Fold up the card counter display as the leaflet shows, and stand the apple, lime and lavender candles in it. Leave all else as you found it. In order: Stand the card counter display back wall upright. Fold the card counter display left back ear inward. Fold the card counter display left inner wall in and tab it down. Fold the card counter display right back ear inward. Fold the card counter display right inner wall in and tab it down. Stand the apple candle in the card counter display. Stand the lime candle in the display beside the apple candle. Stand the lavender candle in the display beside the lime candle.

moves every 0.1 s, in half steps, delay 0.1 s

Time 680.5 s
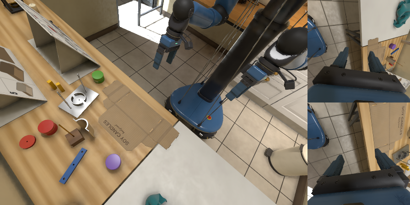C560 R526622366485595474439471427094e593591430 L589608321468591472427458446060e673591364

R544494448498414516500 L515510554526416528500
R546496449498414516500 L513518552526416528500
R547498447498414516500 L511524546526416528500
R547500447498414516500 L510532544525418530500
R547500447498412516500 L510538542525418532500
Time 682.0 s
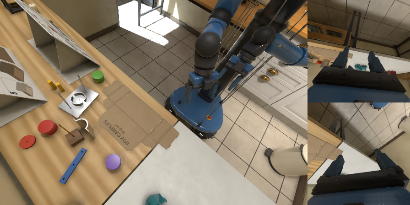C560 R565624322525593472593485534094e586586410 L596625346468586461578500437060e693591369

R547508451486414510500
R534504463489436507500
R514500486494472504500
R503500499
hold
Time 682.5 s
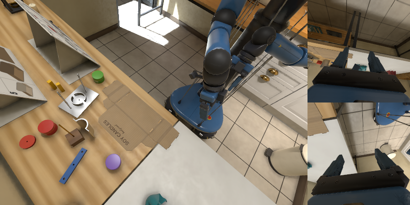C560 R574625313532593480563495578094e585581398 L596625346468586461578500437060e693591369

R499498502
hold
hold
hold
R498498499
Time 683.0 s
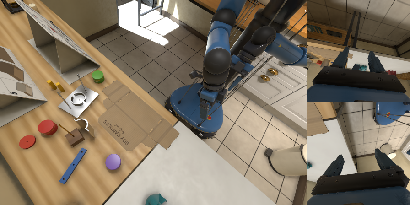C560 R574625313532593480563495577094e585582399 L596625346468586461578500437060e693591369

hold
hold
hold
hold
B503498500
B507495500
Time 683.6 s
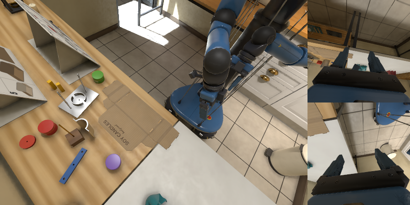C560 R573625313532593480563495577094e585581398 L596625346468586461578500437060e693591369

B511492499
B515488499
B520485499
B524482499
B527480498
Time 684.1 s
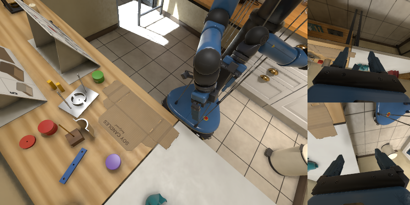C560 R563625311532593480563495577094e576581397 L586625344468586461577500437060e684591366

B530478498
R500500500 B533476498
B535474498
B536473498
B537472498
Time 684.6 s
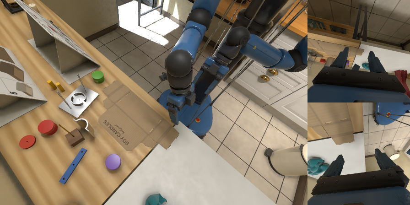C560 R541625306532593479564495577094e555582392 L564625339468586461577500436060e663591361

B539471497
B539471497
B538472498
B537473498
B536473498
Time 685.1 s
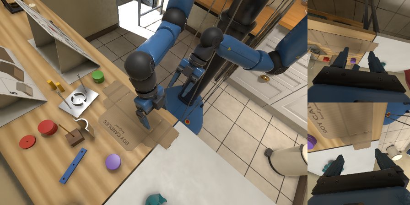C560 R514625301532592479565495576094e530582387 L537625333468586462576500436060e637591355

B534474498
B531477498
B529479498
B526481498
B522484499
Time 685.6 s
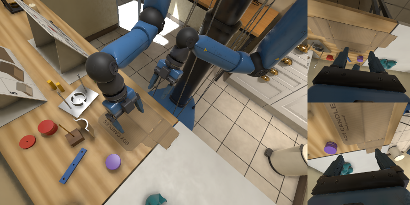C560 R492625297532592479565495576094e507581382 L515625329468587462576500435060e615591349

B517487499
B514490499
B510493499
B505496500
hold
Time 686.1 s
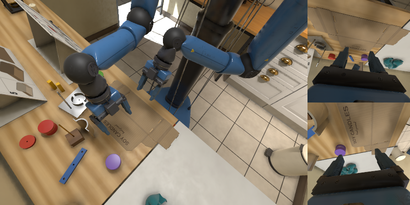C560 R482625295532592479566495575094e496581380 L505625327467587462576500435060e603591346

hold
hold
hold
hold
hold
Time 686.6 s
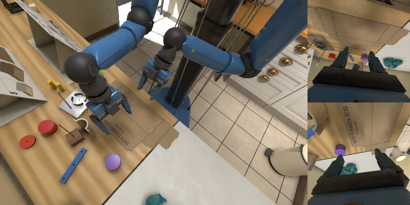C560 R482625295531593479565495575094e496581380 L506625327467586462576500435060e603591346

R499534502 L499532502
R501566504 L501566504
R502578505 L502578505
R501572504 L502572505500502500500
R501554504 L501552503
